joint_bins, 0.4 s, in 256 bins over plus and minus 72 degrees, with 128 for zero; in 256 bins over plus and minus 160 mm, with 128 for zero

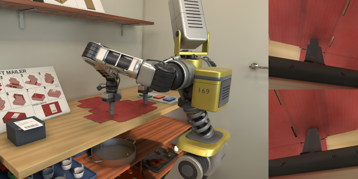R joints 105 46 -121 101 97 -68 50, 449 -233 885, 0 0 -100, 0 -100 0, 0. L joints 107 21 -124 95 -74 62 -115, 449 88 889, 0 0 -100, 0 -100 0, 0. Torso joints 399. Base. Camera -361 889 1274, 62 -76 -21, -77 -63 3

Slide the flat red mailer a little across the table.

124 126 127 125 126 131 128 0 124 126 126 125 126 124 128 0 127 128 128 128
